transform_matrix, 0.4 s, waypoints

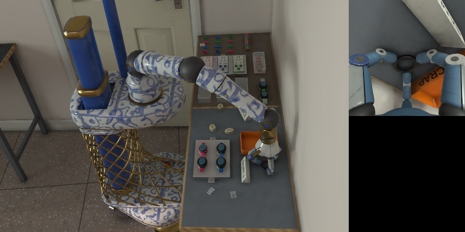R 575 -304 759, 0 0 -100, -22 98 0, 41, tips 0 -30 133, 25 14 132, -24 14 132. Base. Camera 451 -1405 2035, -14 73 -67, 99 10 -11
matrix: -0.977 -0.215 -0.003 0.575 -0.215 0.977 0.001 -0.304 0.002 0.002 -1.000 0.759; gripper: 0.041; thumb: 0.000 -0.030 0.133; index: 0.025 0.014 0.132; middle: -0.024 0.014 0.132
base: 0.000 0.000 0.000

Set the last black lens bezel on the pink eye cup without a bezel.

matrix: -0.977 -0.215 -0.004 0.575 -0.215 0.977 0.003 -0.304 0.004 0.004 -1.000 0.764; gripper: 0.026; thumb: 0.000 -0.027 0.131; index: 0.020 0.011 0.131; middle: -0.020 0.011 0.131
